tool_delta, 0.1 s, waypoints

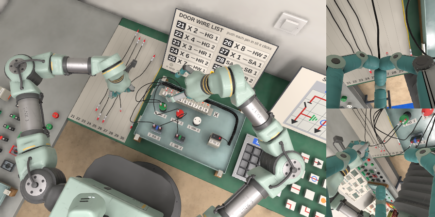R 51 852 306, -51 84 21, 7 28 -96, 78, tips 0 -47 146, 41 24 146, -40 23 146. L -174 1050 375, 0 100 0, 98 0 -20, 0, tips 0 5 133, 7 -5 134, -9 -6 130. Base. Camera 1196, 0 96 27, 100 0 0

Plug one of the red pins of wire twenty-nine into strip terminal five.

R499500500499500499499t500501501i500500501m500500501 L505501474500500507501t500495496i494505495m501501500 B500501500
